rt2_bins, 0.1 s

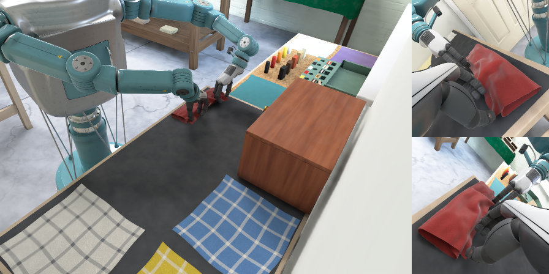R 517 205 25, 0 0 -100, -14 99 0, 36, tips 15 22 125, 21 72 125, 4 72 125. L 505 375 25, 0 0 -100, -1 100 0, 36, tips 15 -21 124, 21 -72 125, 4 -72 126. Base. Camera 1104 -426 687, -48 57 -67, 73 68 6

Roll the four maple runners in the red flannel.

0 128 128 128 128 128 128 159 128 128 128 128 128 128 128 128 128 128 128 127 128 128 128 159 128 128 128 128 128 128 128 128 128 128 128 128
